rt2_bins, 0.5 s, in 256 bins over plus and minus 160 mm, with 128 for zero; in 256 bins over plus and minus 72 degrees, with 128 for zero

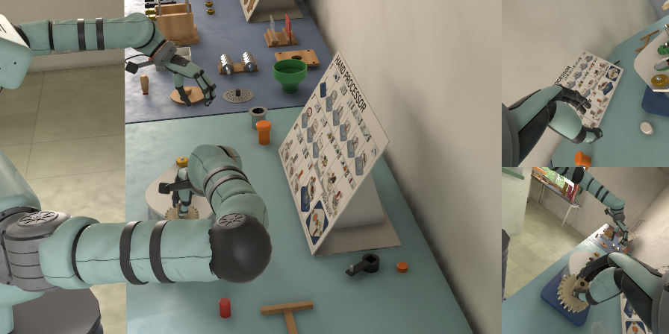R 379 -67 197, -19 21 -96, 38 92 12, 13, tips 13 26 104, 21 51 106, 5 52 105. L 604 263 206, 15 -21 -97, -55 79 -26, 38, tips 13 -14 104, 20 -64 105, 5 -65 105. Base. Camera -145 -1189 1082, 43 72 -55, 84 -54 -4

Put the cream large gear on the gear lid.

0 168 192 142 130 128 125 255 128 128 128 128 128 128 128 128 128 128 129 128 128 128 128 135 128 128 128 128 128 128 128 128 128 128 128 128
